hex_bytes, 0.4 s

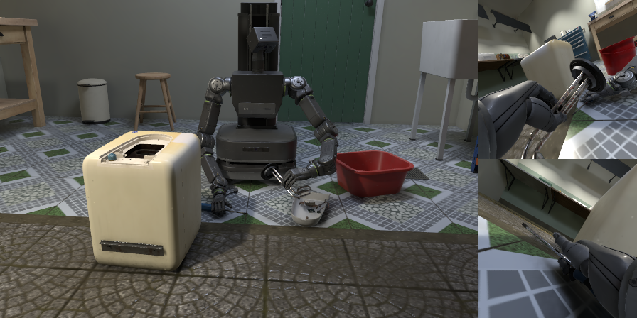R -61 785 1532, 19 79 -58, -13 -56 -81, 0, tips 54 81 67, 18 43 73, 4 44 81, -10 40 77, -24 43 69. L 202 622 1529, -60 79 13, 75 49 45, 0, tips 15 -32 103, 17 -47 105, 3 -41 104, -10 -37 101, -22 -43 91. Base. Camera 779, 0 31 95, 100 0 0

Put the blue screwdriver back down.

800800800800800800FFF80080080080A89983380381781E80182280B7F4831814800800800800800800FFF8008008007F87F280480E8527CA800800800800800800800800800
